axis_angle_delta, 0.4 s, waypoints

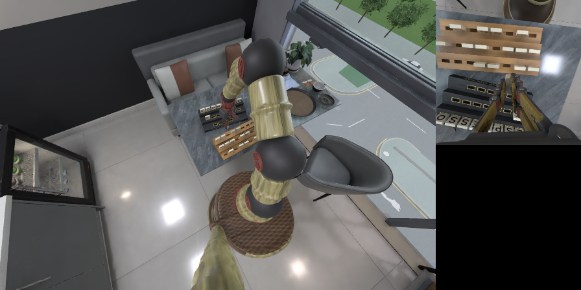R 553 -62 168, -1 0 -100, -32 95 0, 11. Base. Camera 36 172 1017, 41 -14 -90, -31 -95 0

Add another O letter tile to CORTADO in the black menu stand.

position: 8.8 2.4 -0.2; rotation: -0.01 -0.01 -1.00 51.5; gripper: 0.8
base: 0.0 0.0 0.0
